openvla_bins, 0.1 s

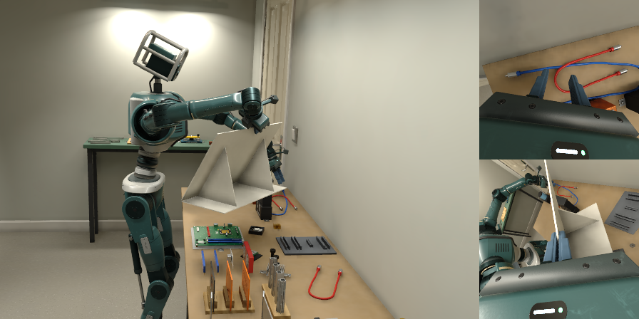R 59 -110 1704, 10 42 90, 68 63 -37, 3. L 218 112 2441, 39 92 4, -34 19 -92, 40. Base. Camera 740, 5 -97 -23

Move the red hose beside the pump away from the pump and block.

128 128 128 128 128 128 0 128 128 128 128 128 128 93 128 128 128
